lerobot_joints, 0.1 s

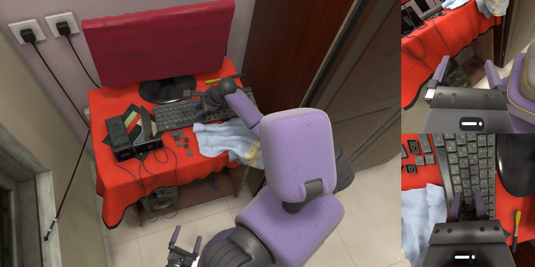R joints 46 12 -4 67 32 -83 116, 508 -164 784, 38 32 -87, 86 -47 20, 25. L joints -24 9 22 90 106 -81 41, 214 142 717, 50 -85 -13, -81 -41 -42, 68. Torso joints 291. Camera 49 264 1786, 34 -33 -88, -67 -74 2
{"right_j1.pos": 46.1, "right_j2.pos": 12.2, "right_j3.pos": -4.0, "right_j4.pos": 66.8, "right_j5.pos": 32.1, "right_j6.pos": -82.6, "right_j7.pos": 116.1, "right_grip.pos": 37, "left_j1.pos": -23.5, "left_j2.pos": 8.9, "left_j3.pos": 21.7, "left_j4.pos": 90.2, "left_j5.pos": 106.1, "left_j6.pos": -80.8, "left_j7.pos": 40.6, "left_grip.pos": 100, "t1.pos": 290.8}

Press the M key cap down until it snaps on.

{"right_j1.pos": 51.2, "right_j2.pos": 12.0, "right_j3.pos": -7.9, "right_j4.pos": 67.1, "right_j5.pos": 32.5, "right_j6.pos": -88.4, "right_j7.pos": 121.7, "right_grip.pos": 88, "left_j1.pos": -23.8, "left_j2.pos": 8.8, "left_j3.pos": 21.8, "left_j4.pos": 90.4, "left_j5.pos": 106.2, "left_j6.pos": -80.9, "left_j7.pos": 40.3, "left_grip.pos": 100, "t1.pos": 291.2}
